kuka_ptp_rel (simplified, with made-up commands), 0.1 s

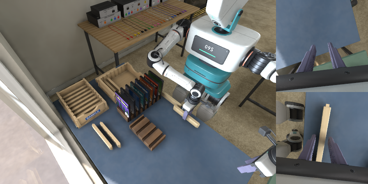R joints 78 -3 -103 96 -103 79 12, 313 87 792, 0 0 -100, 100 -1 0, 38. L joints 103 65 -93 78 -79 100 -89, 478 437 1008, -3 -13 -99, -98 22 0, 38. Torso joints 355. Base. Camera 917 279 1693, -43 -48 -77, -74 68 -1

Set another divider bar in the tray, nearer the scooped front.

R: PTP_REL {A1 -0.04, A2 -0.03, A3 -0.01, A4 -0.07, A5 0.00, A6 -0.01, A7 -0.03}
R: GRIP(0.1)
